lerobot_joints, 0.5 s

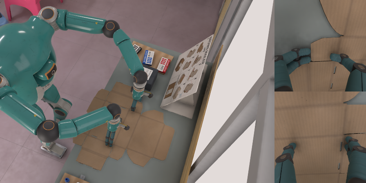R joints 99 41 -85 75 91 -76 145, 564 -99 16, 1 0 -100, -1 -100 0, 126, tips 0 -76 145, 12 75 146, -12 75 146. L joints 103 39 -98 60 -69 65 -52, 608 110 3, 0 -13 -99, 0 -99 13, 46, tips 0 32 129, 12 -31 130, -12 -31 130. Torso joints 444. Base. Camera 813 -632 1358, -14 52 -84, 93 36 6
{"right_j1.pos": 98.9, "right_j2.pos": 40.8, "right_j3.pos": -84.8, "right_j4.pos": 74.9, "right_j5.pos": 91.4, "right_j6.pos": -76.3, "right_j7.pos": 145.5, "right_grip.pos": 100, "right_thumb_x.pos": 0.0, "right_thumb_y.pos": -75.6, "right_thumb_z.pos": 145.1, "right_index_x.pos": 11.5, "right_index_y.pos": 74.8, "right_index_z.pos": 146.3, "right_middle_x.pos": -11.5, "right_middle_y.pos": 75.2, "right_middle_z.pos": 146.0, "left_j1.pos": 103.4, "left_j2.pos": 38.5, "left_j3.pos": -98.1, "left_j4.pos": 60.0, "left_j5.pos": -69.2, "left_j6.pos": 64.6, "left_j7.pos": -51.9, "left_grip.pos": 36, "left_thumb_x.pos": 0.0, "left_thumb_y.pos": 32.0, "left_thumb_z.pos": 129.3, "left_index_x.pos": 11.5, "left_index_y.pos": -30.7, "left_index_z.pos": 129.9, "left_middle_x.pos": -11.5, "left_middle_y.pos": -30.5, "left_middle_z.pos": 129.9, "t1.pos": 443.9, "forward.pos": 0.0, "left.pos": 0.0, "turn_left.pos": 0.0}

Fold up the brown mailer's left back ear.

{"right_j1.pos": 98.0, "right_j2.pos": 40.2, "right_j3.pos": -85.3, "right_j4.pos": 74.0, "right_j5.pos": 91.0, "right_j6.pos": -75.2, "right_j7.pos": 145.1, "right_grip.pos": 94, "right_thumb_x.pos": 0.0, "right_thumb_y.pos": -74.9, "right_thumb_z.pos": 145.6, "right_index_x.pos": 11.5, "right_index_y.pos": 68.5, "right_index_z.pos": 149.2, "right_middle_x.pos": -11.5, "right_middle_y.pos": 67.1, "right_middle_z.pos": 148.9, "left_j1.pos": 103.7, "left_j2.pos": 37.3, "left_j3.pos": -97.7, "left_j4.pos": 58.8, "left_j5.pos": -68.9, "left_j6.pos": 65.1, "left_j7.pos": -51.7, "left_grip.pos": 35, "left_thumb_x.pos": 0.0, "left_thumb_y.pos": 31.8, "left_thumb_z.pos": 130.0, "left_index_x.pos": 11.5, "left_index_y.pos": -29.2, "left_index_z.pos": 131.6, "left_middle_x.pos": -11.5, "left_middle_y.pos": -29.3, "left_middle_z.pos": 131.6, "t1.pos": 442.4, "forward.pos": 0.0, "left.pos": 0.0, "turn_left.pos": 0.0}
